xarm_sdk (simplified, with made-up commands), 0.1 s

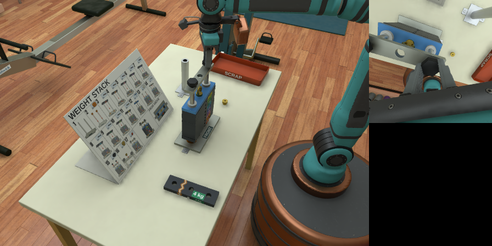R 342 479 296, 0 0 -100, 94 -33 0, 29. Base. Camera -461 942 914, 64 -30 -71, -43 -90 0
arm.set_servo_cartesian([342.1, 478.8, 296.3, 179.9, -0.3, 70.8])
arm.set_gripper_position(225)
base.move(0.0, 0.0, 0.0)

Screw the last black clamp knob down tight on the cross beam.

arm.set_servo_cartesian([341.7, 479.4, 297.0, 180.0, -0.2, 70.8])
arm.set_gripper_position(341)
base.move(-0.1, 0.1, 0.0)
